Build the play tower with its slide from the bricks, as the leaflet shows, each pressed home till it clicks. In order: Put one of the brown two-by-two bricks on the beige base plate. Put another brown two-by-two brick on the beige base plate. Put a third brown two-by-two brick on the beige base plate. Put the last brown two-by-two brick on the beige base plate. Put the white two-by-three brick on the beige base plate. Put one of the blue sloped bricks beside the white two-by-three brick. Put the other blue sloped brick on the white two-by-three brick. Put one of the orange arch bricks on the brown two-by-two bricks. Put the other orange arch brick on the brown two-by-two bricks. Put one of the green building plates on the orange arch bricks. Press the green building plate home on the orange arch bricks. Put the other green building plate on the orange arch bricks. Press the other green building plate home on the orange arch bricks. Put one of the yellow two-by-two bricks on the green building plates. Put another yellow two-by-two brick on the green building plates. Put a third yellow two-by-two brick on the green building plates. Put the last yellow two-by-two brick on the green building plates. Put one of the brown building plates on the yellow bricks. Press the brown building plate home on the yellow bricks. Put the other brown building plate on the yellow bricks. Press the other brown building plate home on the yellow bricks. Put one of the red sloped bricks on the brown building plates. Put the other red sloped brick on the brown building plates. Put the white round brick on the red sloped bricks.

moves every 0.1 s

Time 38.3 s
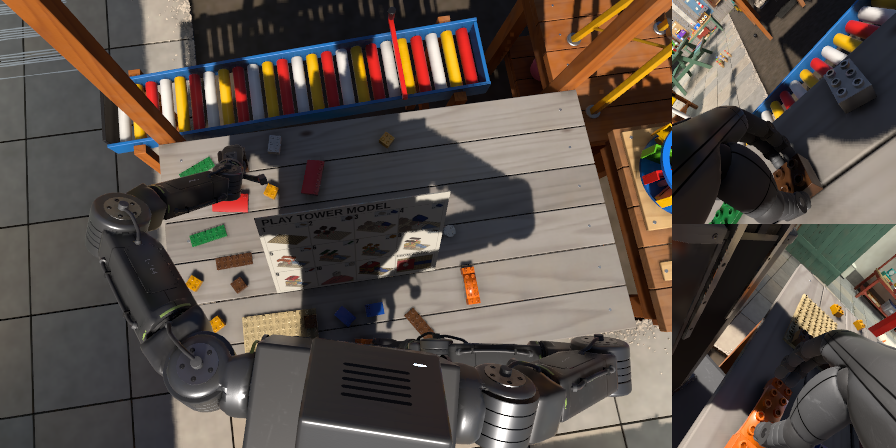C580 R531777219499600499400499493042t513512604i520567605m505567605r491534555l482533550e624708223 L441789343500600500517500401028t513482604i520441605m505440605r492466555l482467550e409689282

L500494496501503501500t501482495i499507498m500507498r500500497l501500498
L499485491501506501500t501483495i499510498m499509497l501499498
L498479478502511500500t501484496r500500498
L496479463501516499500r500500498l500500498
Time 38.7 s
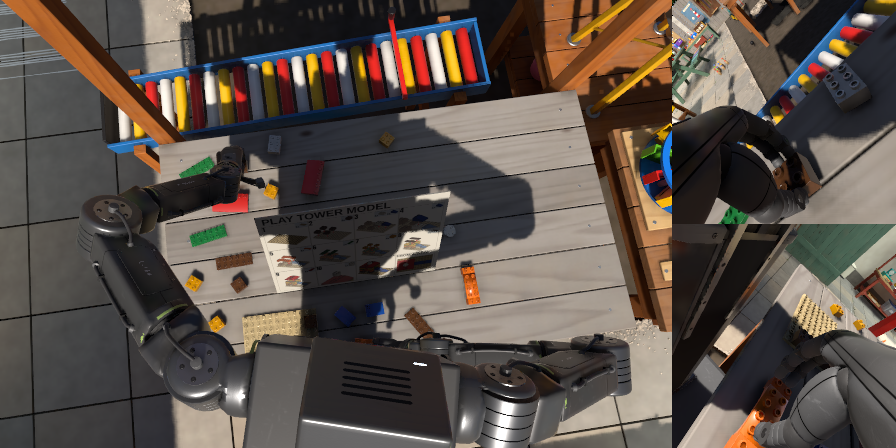C580 R531777220499600499400499493042t513512604i520567605m505567605r491534555l482533550e624708223 L440785340499600502510502401027t513480604i520440605m505440605r492466552l483466547e405687280

L495482449501520499500r500500498l500500498
L494484440500523499500
L495485436500523499500i499509498r500500498l500500498
L497487435500523499500
